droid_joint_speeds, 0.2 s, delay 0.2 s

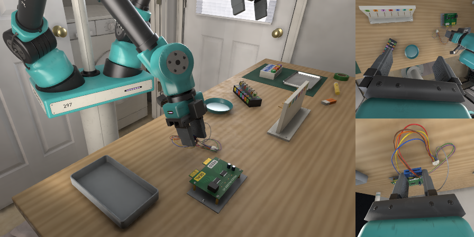R joints -20 50 104 -63 21 -115, 701 -1 64, 36 11 -93, -18 98 5, 34. L joints -4 9 110 -15 35 -172, 572 317 323, 46 -20 -87, -8 -98 18, 94. Camera 1057 -340 406, -67 54 -51, 61 79 3

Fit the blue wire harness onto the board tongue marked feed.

[-0.06, 0.05, -0.19, 0.31, 0.43, 0.86, 0.99, 0.00, 0.00, 0.00, 0.00, 0.00, 0.00, 0.00]
